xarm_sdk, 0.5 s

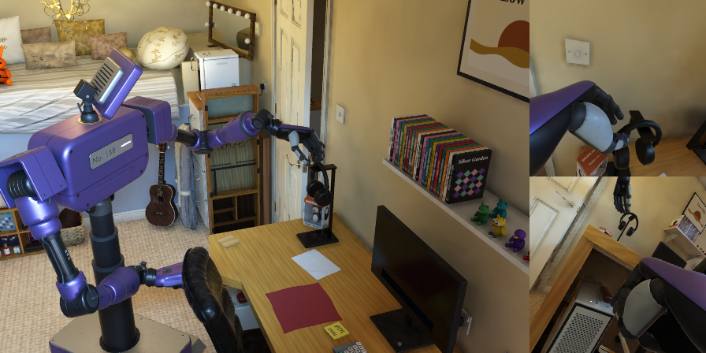R 356 242 568, 47 43 -77, 68 38 63, 0, tips 37 77 140, 31 82 217, 11 76 130, -17 70 116, -39 68 104. L 769 719 1164, 63 -38 -68, -62 -78 -14, 43, tips 27 -47 218, 37 -117 220, 7 -116 220, -22 -117 213, -48 -120 191. Camera 1604 -1520 2245, -40 80 -44, 90 44 0
right.set_servo_cartesian([356.5, 242.5, 568.3, 140.5, -6.4, 124.6])
right.set_gripper_position(0)
right.move_thumb(36.5, 77.1, 140.4)
right.move_index(30.6, 81.9, 217.4)
right.move_middle(10.8, 76.3, 129.9)
right.move_ring(-17.4, 70.1, 115.6)
right.move_little(-38.7, 68.0, 104.4)
left.set_servo_cartesian([768.7, 718.9, 1163.5, -168.7, -46.5, -46.8])
left.set_gripper_position(215)
left.move_thumb(26.5, -47.5, 217.8)
left.move_index(37.0, -116.6, 220.0)
left.move_middle(7.1, -115.7, 219.6)
left.move_ring(-21.6, -117.2, 213.1)
left.move_little(-48.0, -120.4, 191.3)

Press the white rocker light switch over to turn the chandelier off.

right.set_servo_cartesian([356.4, 242.5, 568.3, 140.5, -6.4, 124.6])
right.move_thumb(36.5, 77.3, 140.3)
right.move_index(29.5, 84.2, 218.0)
right.move_little(-39.2, 68.3, 104.1)
left.set_servo_cartesian([734.4, 740.0, 1201.0, -169.1, -45.9, -46.8])
left.move_thumb(26.5, -47.6, 217.8)
left.move_middle(7.1, -115.8, 219.6)
left.move_ring(-21.6, -117.4, 213.1)
left.move_little(-48.0, -120.6, 191.3)
